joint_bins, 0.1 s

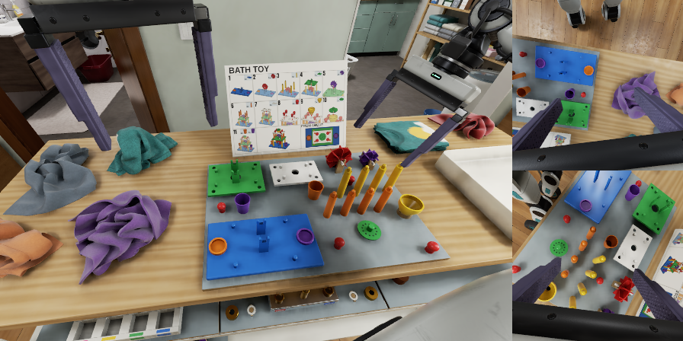R joints 69 84 -52 85 -71 100 -93, 416 -471 215, 11 38 -92, 98 10 16, 128. L joints 129 2 -101 67 -51 98 -116, 439 -25 355, 0 0 -100, 0 100 0, 128. Torso joints 385. Base. Head -24 43. Camera 145 -34 520, 67 -30 -68, -41 -91 0

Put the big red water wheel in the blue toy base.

145 118 109 120 122 130 140 255 128 128 128 127 128 129 128 255 127 128 128 128 128 128
